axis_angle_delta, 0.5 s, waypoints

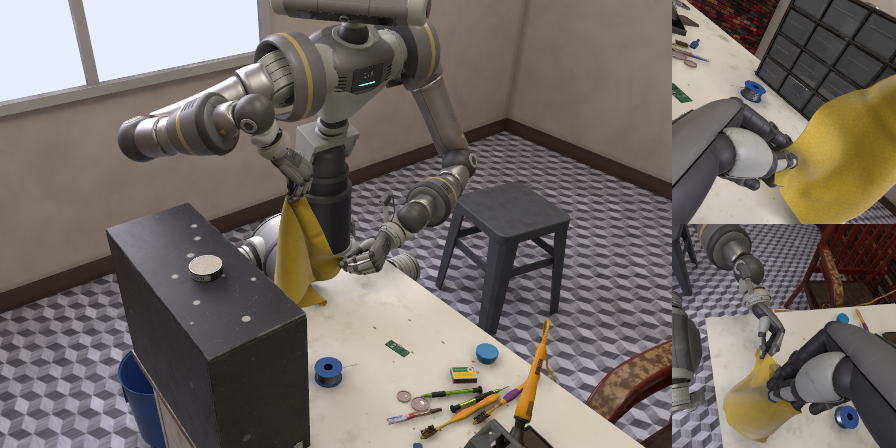R 353 -310 276, -34 0 -94, 67 70 -24, 0, tips 11 36 106, 17 41 105, 2 43 107, -11 39 102, -24 40 91. L 402 -213 84, -50 -80 -32, -85 53 0, 0, tips 14 -43 103, 19 -55 108, 3 -45 107, -11 -38 102, -23 -39 92. Camera 1282 -895 889, -67 51 -54, 60 80 0

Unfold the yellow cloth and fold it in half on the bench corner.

right position: 0.0 0.0 0.0; thumb: 0.2 1.2 -0.4; index: 0.0 -0.5 -0.2; middle: 0.1 -0.5 -0.2; ring: 0.0 0.0 0.0; little: 0.0 0.1 0.0
left position: -0.6 4.0 3.5; rotation: 0.95 -0.25 0.18 16.1; thumb: -0.1 -0.3 -0.1; index: 0.0 0.2 0.0; middle: 0.1 0.2 -0.1; ring: 0.0 0.0 0.0; little: 0.0 0.0 0.0
